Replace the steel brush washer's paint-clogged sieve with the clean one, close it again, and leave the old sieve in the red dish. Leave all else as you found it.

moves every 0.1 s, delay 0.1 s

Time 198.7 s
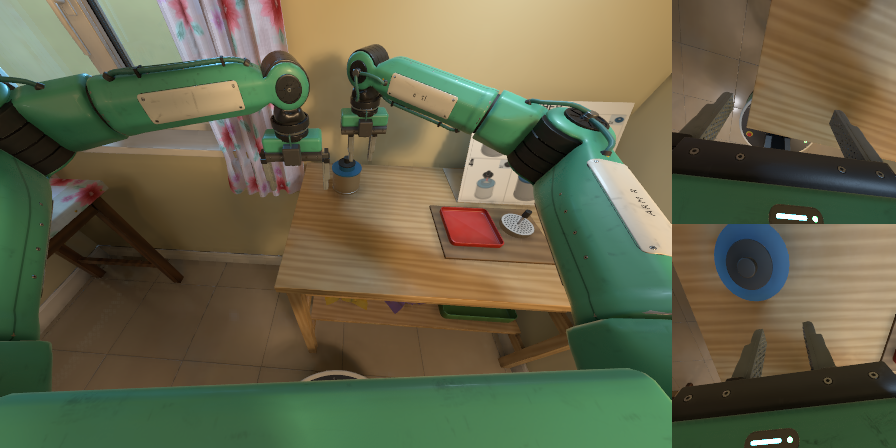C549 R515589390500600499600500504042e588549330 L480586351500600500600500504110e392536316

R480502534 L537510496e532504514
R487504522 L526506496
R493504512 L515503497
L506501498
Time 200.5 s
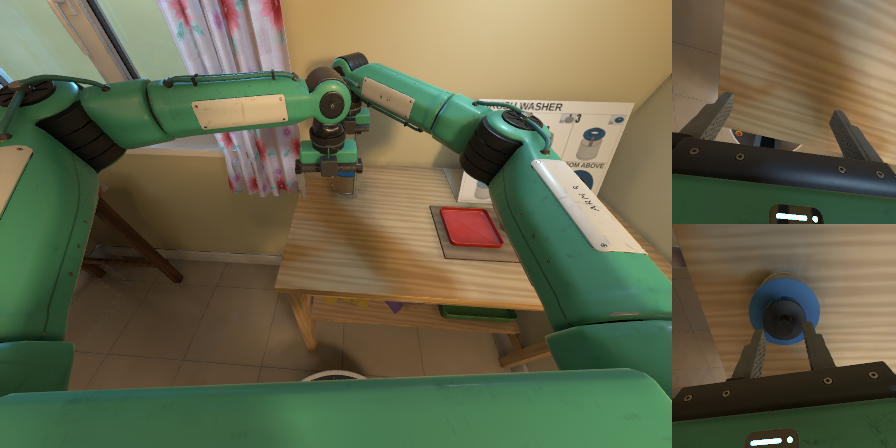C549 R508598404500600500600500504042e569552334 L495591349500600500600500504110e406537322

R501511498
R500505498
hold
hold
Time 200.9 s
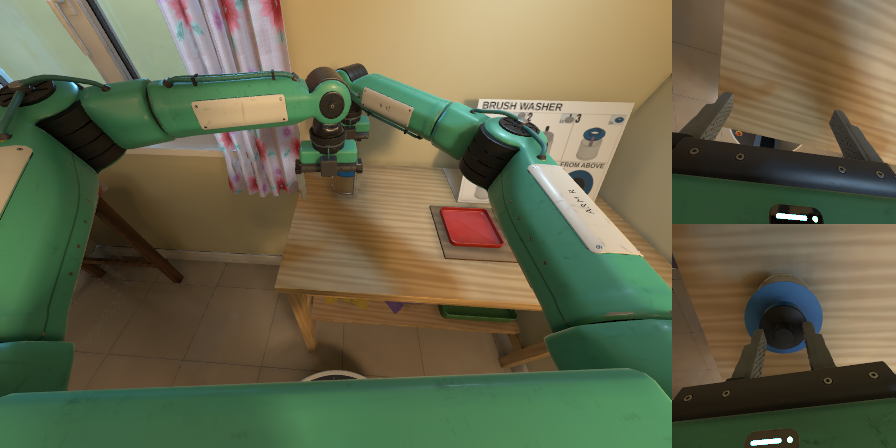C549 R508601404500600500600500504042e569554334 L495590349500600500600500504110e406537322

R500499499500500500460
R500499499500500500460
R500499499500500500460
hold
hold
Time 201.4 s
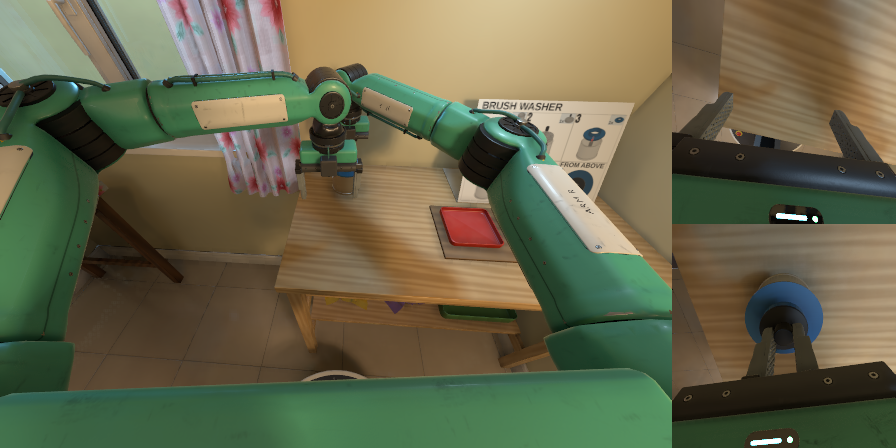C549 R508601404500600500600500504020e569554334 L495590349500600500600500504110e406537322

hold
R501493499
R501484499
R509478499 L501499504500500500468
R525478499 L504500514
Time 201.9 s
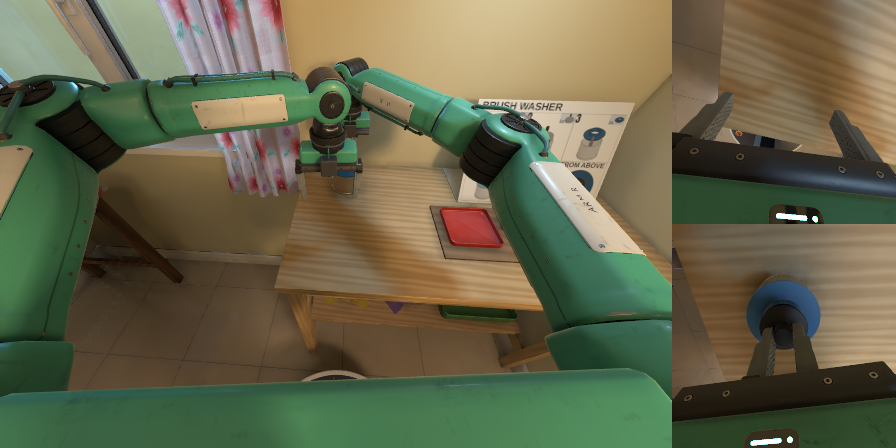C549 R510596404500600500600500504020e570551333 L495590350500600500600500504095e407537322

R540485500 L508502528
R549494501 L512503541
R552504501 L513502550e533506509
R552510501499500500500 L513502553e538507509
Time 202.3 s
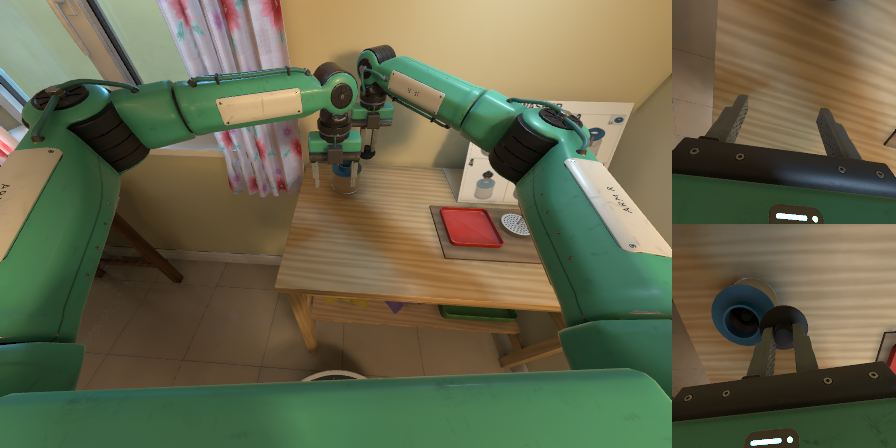C549 R529593405500600500600500504020e584550331 L499592366500600500600500504078e416540325

R549518501 L513502554e544508509
R542526500 L513503553e548509507
R533533499 L512504551501500500500e554509505
R522536499 L512505548
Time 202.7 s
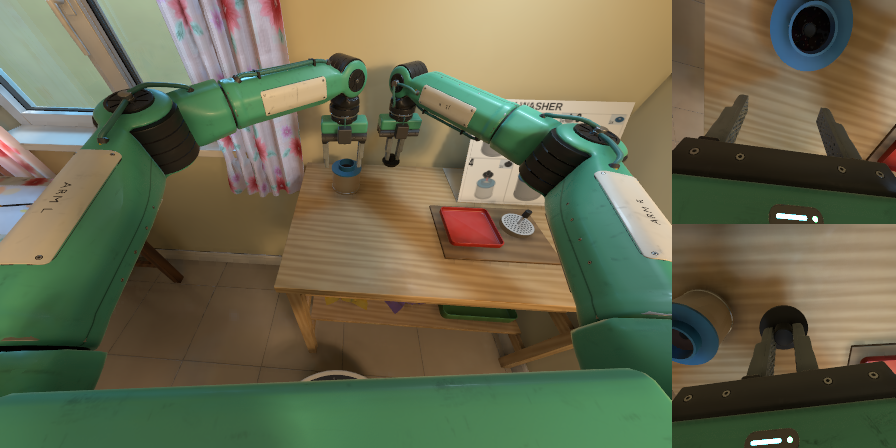C549 R546602405500600499600500504020e595554328 L504593387500600499600500504078e429542328

R513535499 L510505541
R506528499 L506507529
R501517499 L503507517
R499506498 L500504507
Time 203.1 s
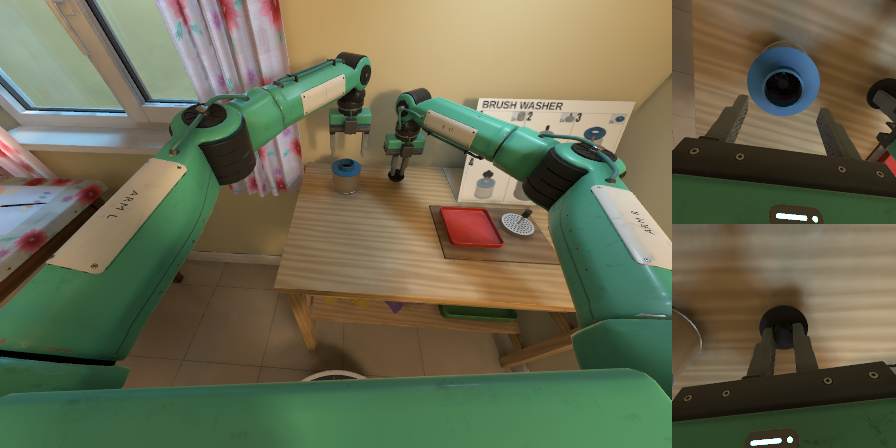C549 R551617405500600499600500504020e599562326 L508597403500600498600500504078e455547327

R498500498
hold
R499499499
hold
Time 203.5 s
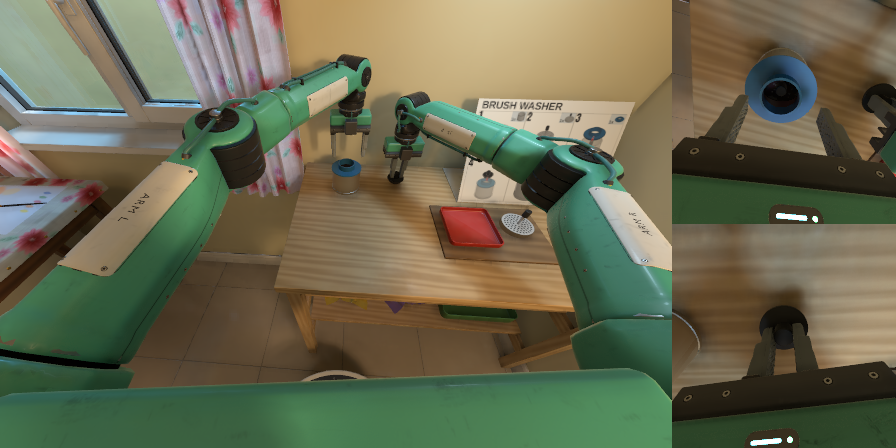C549 R551617405500600499600500504020e599562326 L508597404500600499600500504078e456548327

hold
L498498497
L498498496
R498498499
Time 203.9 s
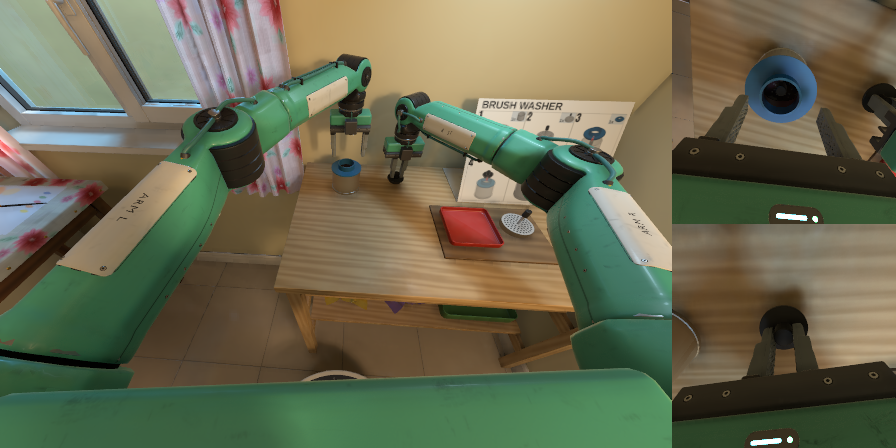C549 R551617405500600499600500504020e599562326 L508597404500600500600500504078e456548327

hold
hold
R500503499 L497505498
R500507499 L496512497
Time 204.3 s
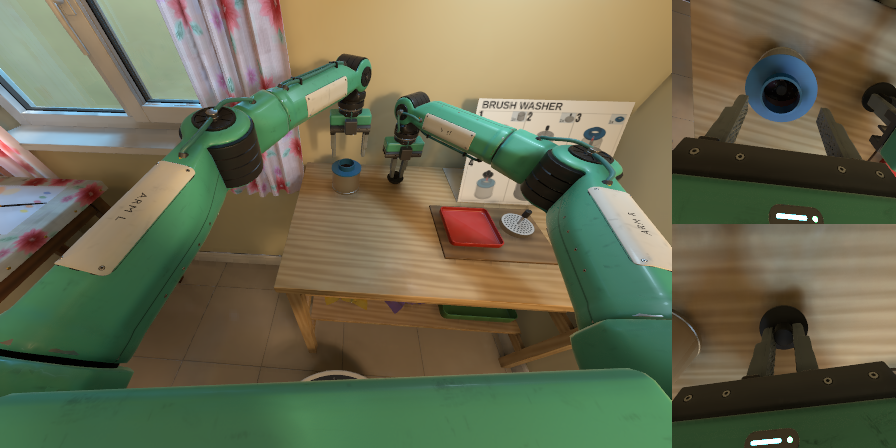C549 R550617405500600499600500504020e599562326 L508597404500600500600500504078e455548327

R499509499 L496517498
R499509499501500500500 L497517498
R499507498 L499514497
R500505498 L499509497
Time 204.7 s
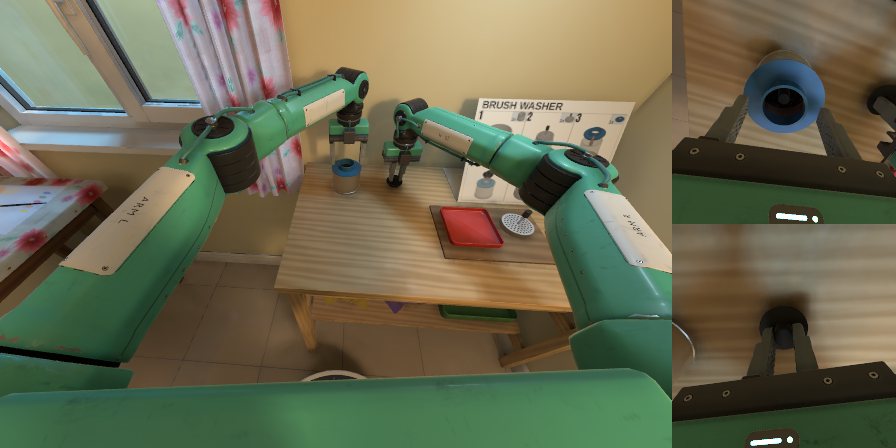C549 R550622405500600500600500504020e600564326 L507605404500600499600500504078e453552328

R499502499 L499504498
R499500499 L499501498500501500500
L499500498
R499499499500500500522 L499499498500500500460
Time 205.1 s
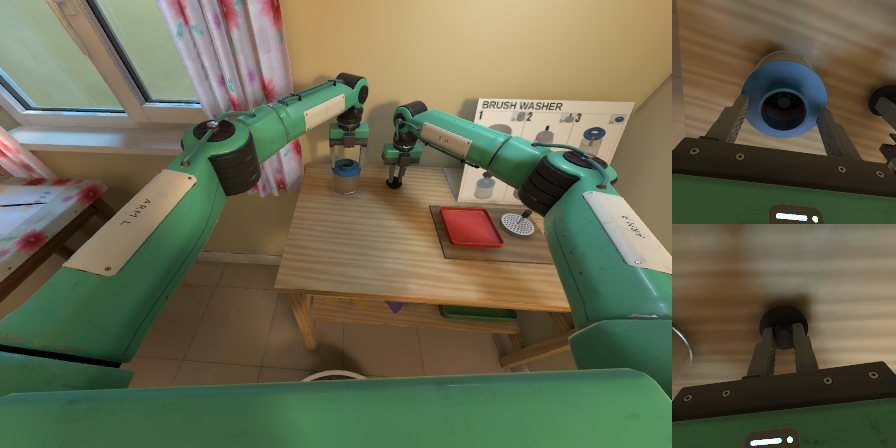C549 R550623405500600500600500504020e599565326 L507606404500600499600500503078e453553328

L499499498500500500460
L499499498501500500460
L498499498501500500490
L498498498500500500490
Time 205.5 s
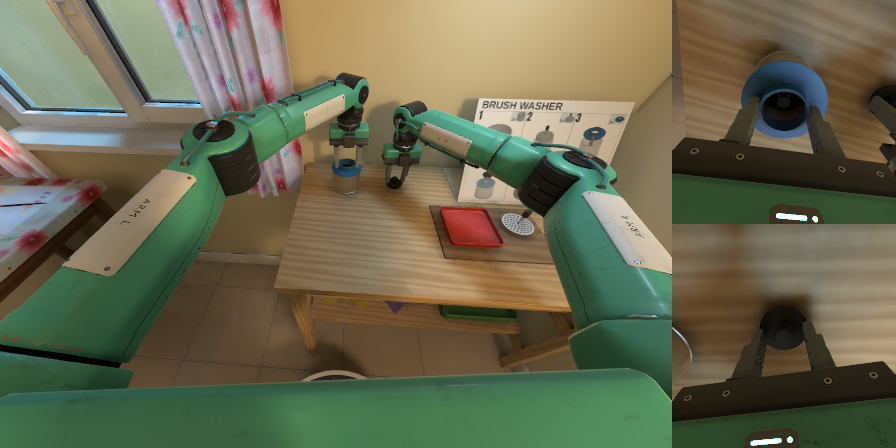C549 R550623405500600500600500504042e599565326 L507606404500600500600500503054e452552328

L499490498500500500490
R500499498 L499481496
L496476483e480484501
R499497499 L492477468e460481503
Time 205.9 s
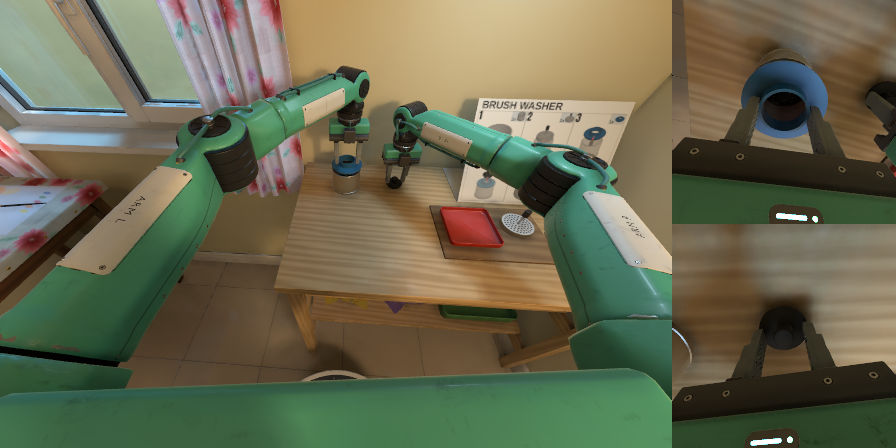C549 R550623405500600500600500504042e599565326 L507601402499600500600501503054e452551328

R498488499 L488484457499500499500e450486501
R497477499 L487491451e451492499
R490466499 L487497449e456494497
R479460498 L488499448
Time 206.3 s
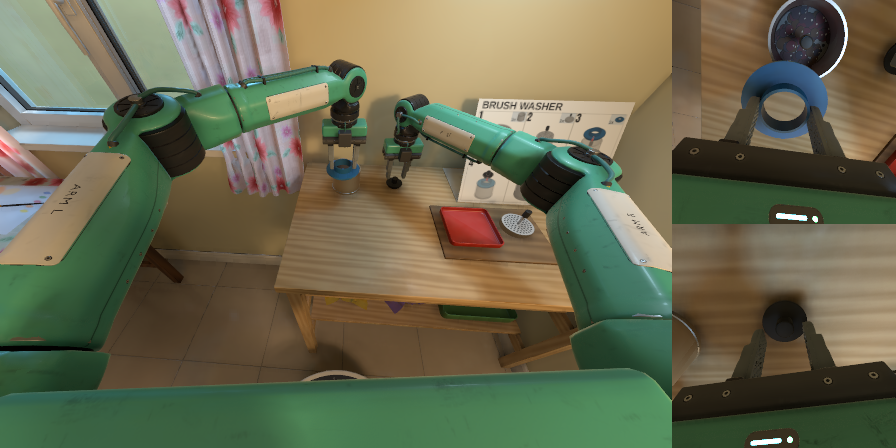C549 R550617405500600500600500504042e600563326 L503596384500600501600500503054e431544328

R464464497 L488501447
R453473497 L488501448
R447482497 L488501451
R447487497 L489501456e478497494
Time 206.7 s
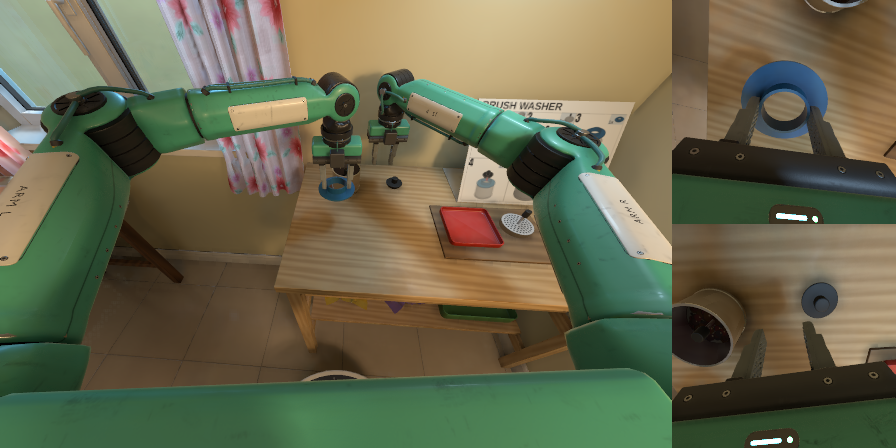C549 R531603405500600500600500504042e587555331 L498596361500600501600500503054e412542325

R447492497 L492500465
R452494497 L495500476
R463499497 L498500488
R476503498 L499500495
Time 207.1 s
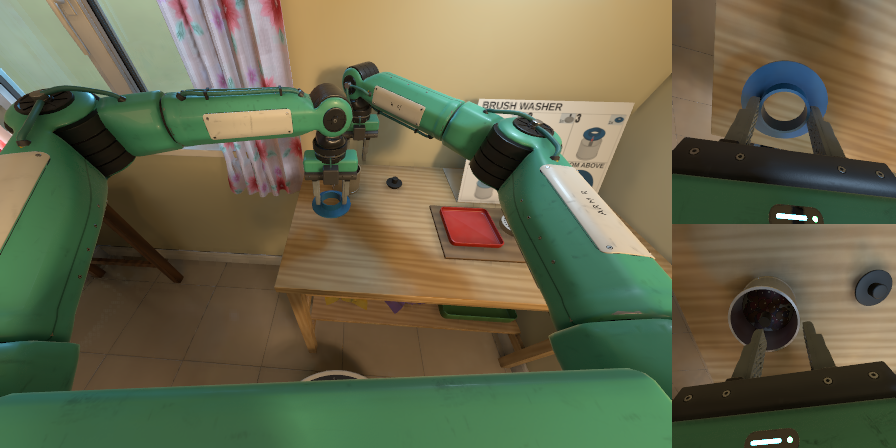C549 R513600404500600500600500504042e574554333 L496597350500600500600500503054e407540323

R490503499
R497500499 L501499499
hold
R500499498
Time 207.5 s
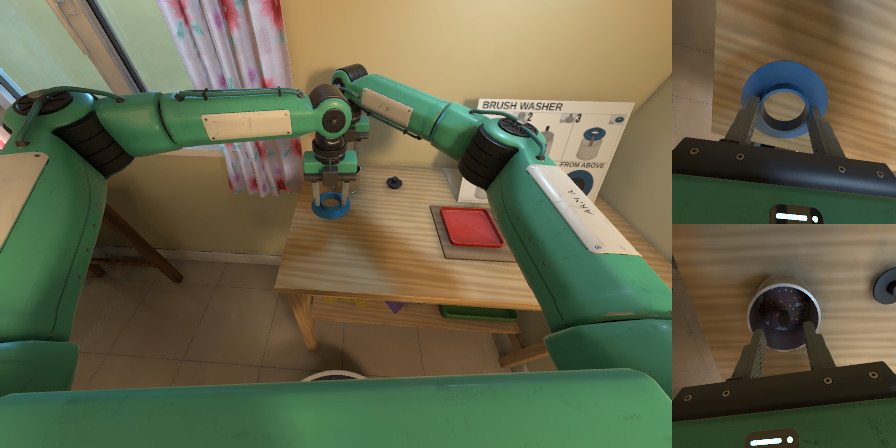C549 R508601404500600500600500504042e569554334 L496597350500600500600500503054e407541323

hold
hold
R501499499
L501499500
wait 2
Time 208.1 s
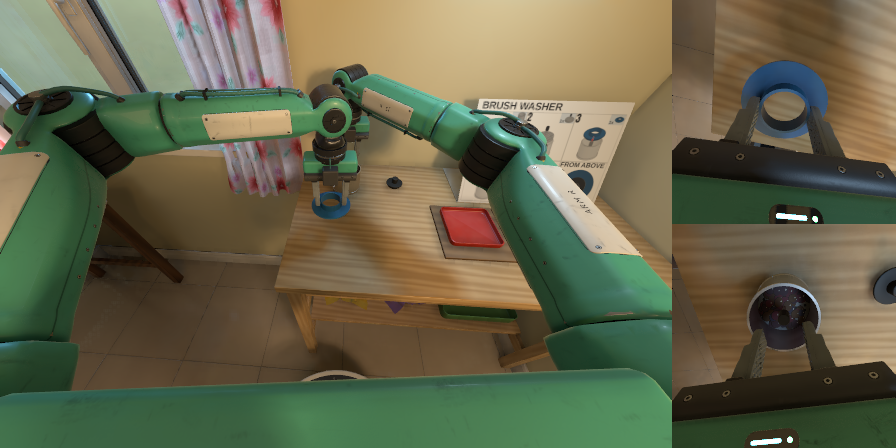C549 R508602404500600500600500504042e569554334 L496597350500600500600500503054e407541323

hold
R500507498
R500516499
R501524499
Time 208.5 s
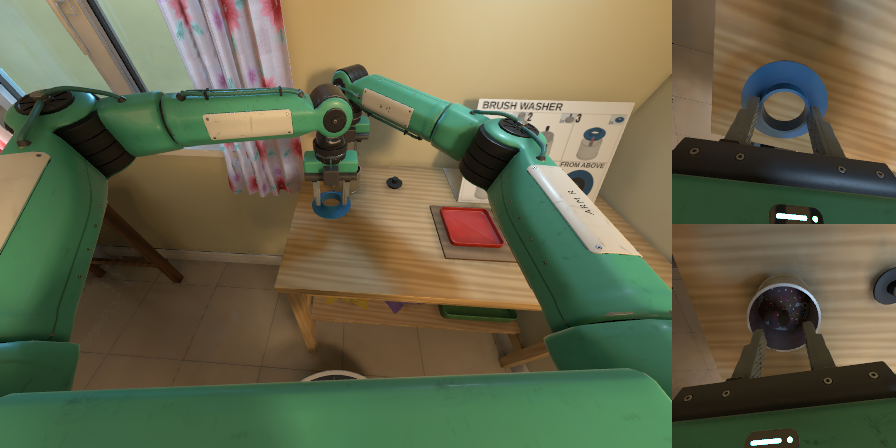C549 R508604404500600500600500504042e569556334 L496597350500600500600500503054e407541323

R501526499
R500521499
R500513498
R500506498
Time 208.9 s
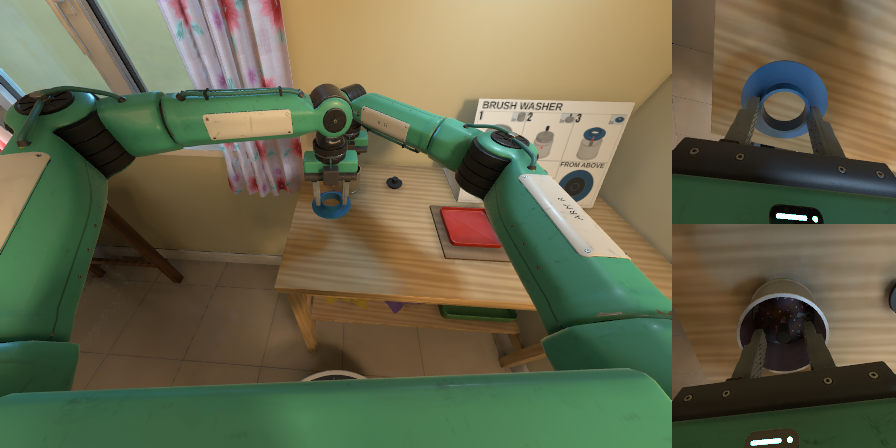C549 R508614404500600500600500504042e570561334 L496597350500600500600500503054e407541323

hold
R500499499
R500498499500499500460
R500498499500499500460
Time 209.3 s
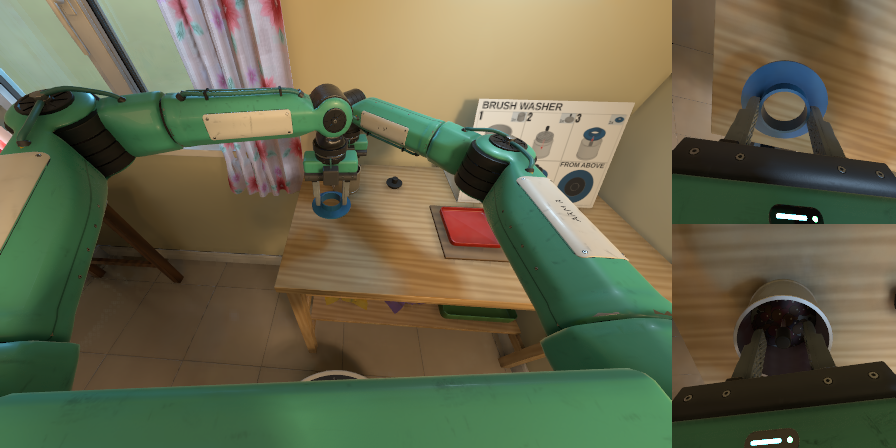C549 R508615404500600500600500504042e570561334 L496597350500600500600500503054e407541323

R500499499500500500467
hold
R500498499
R500490499
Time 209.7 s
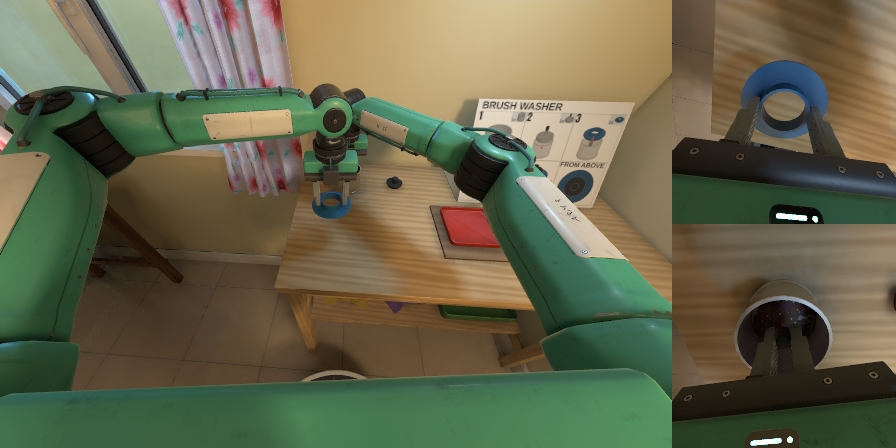C549 R508615404500600500600500504015e569561334 L496597350500600500600500503054e407541323

R500479498
R500469498
R500464499
R500463499
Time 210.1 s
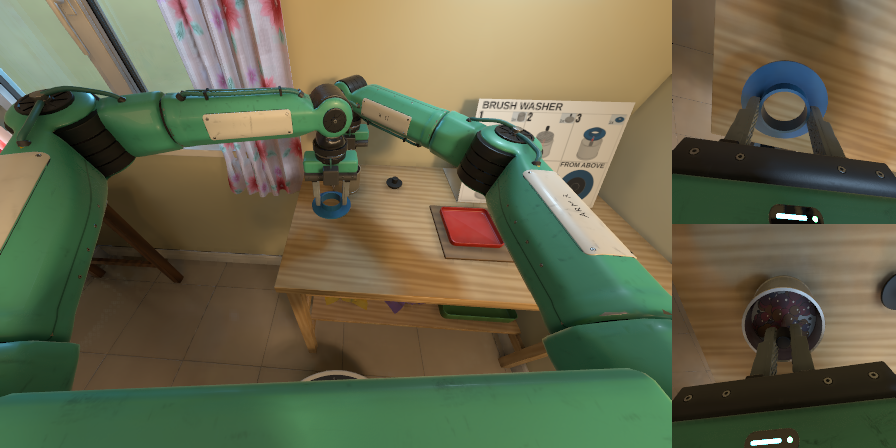C549 R508605404500600500600500504015e570557334 L496597350500600500600500503054e407541323

R503464497
R516469490
R531477481
R542488476
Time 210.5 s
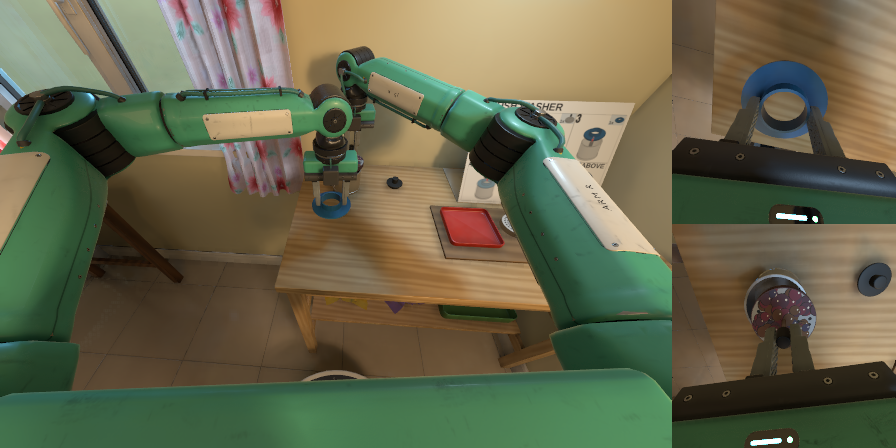C549 R515591400500600501600500504015e578549332 L496597350500600500600500503054e407541323

R546497474
R546503473
R546506473
R545507473
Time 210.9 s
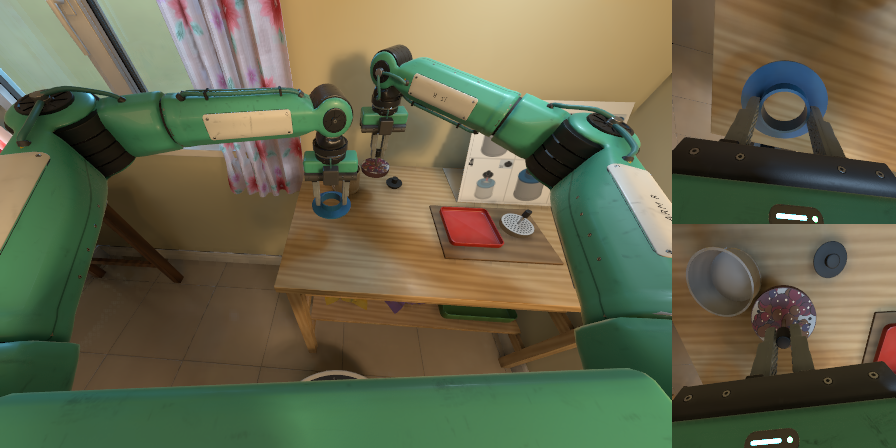C549 R534591389500600501600500504015e601551326 L496597350500600500600500503054e407541323

R545506473
R546506472
R546506472
R545506473
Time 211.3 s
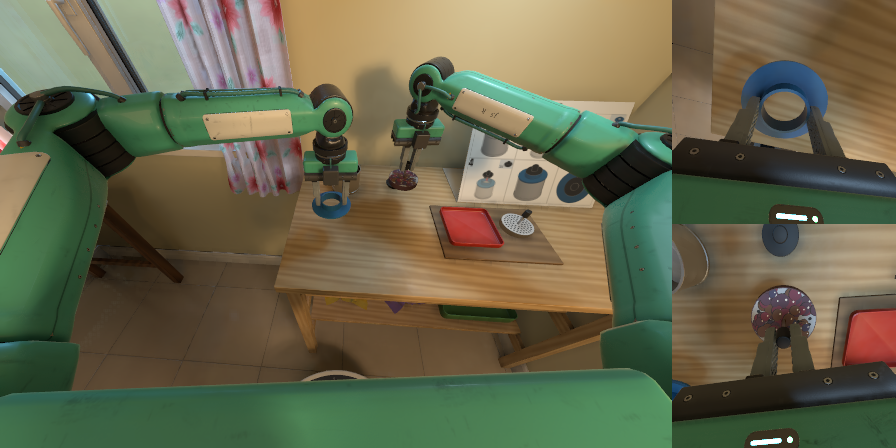C549 R551594379500600501600500504015e616553318 L496597350500600500600500503054e407541323

R545506473
R545506473e535504468
R545505473e533503466
R544506473e531502464
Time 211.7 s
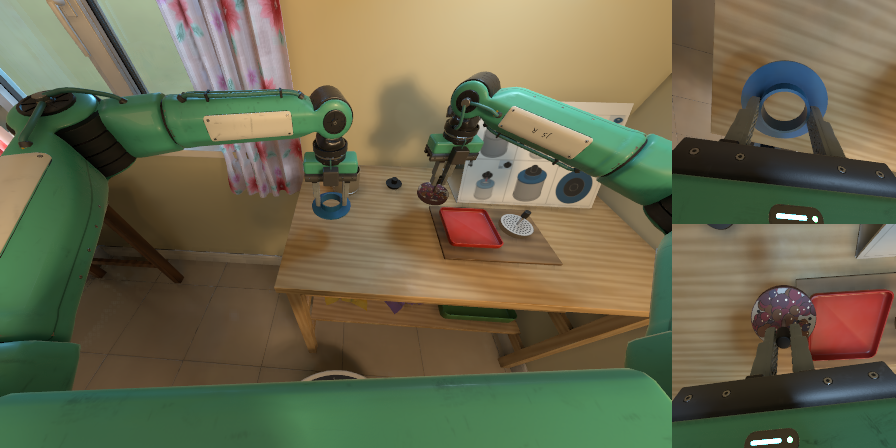C549 R573598367500600500600500504015e636556300 L496598351500600500600500503054e407541323

R544507474
R542506475
R538507477
R527509483
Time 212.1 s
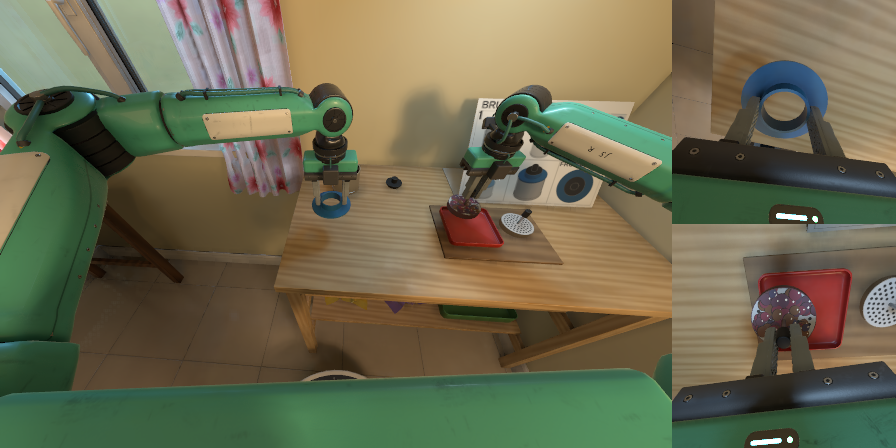C549 R589600358500600500600500504015e646557288 L496597351500600500600500503054e407541323

R516509489
R506505495
hold
hold
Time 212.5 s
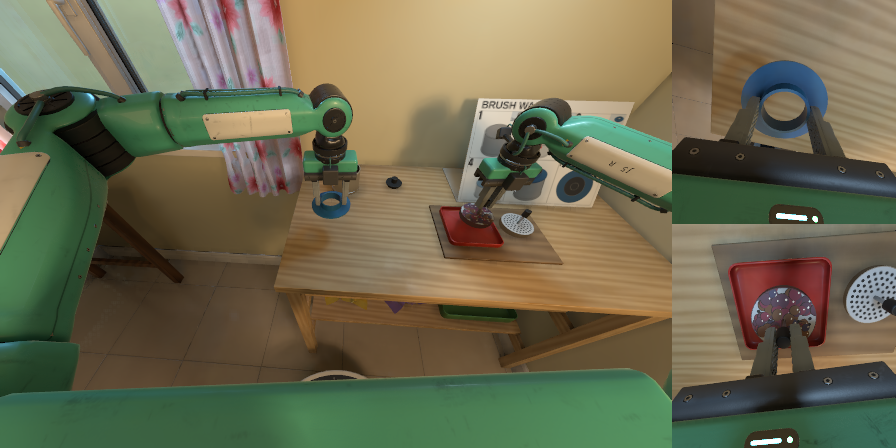C549 R596604354500600500600500504015e650558280 L495597351500600500600500503054e406541323

hold
hold
R499498499
hold
R498498499
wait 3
R499504499
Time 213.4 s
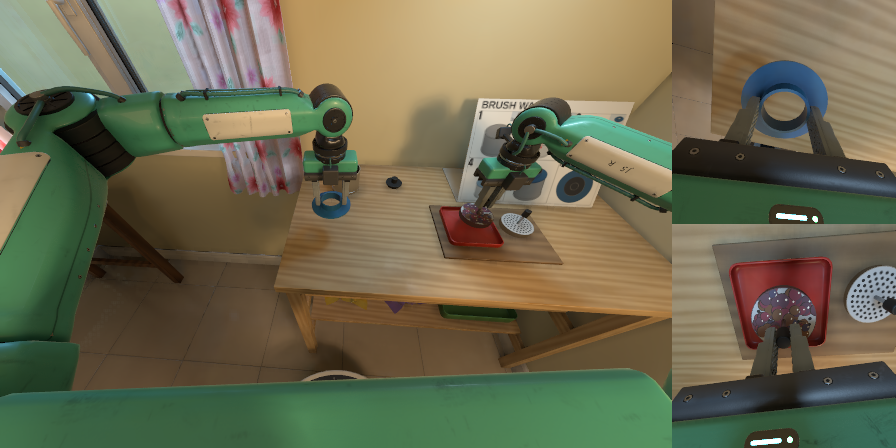C549 R595604354500600500600500504015e650558280 L496597351500600500600500503054e407541323

R499511499
R500517499
R500518499
R499514499
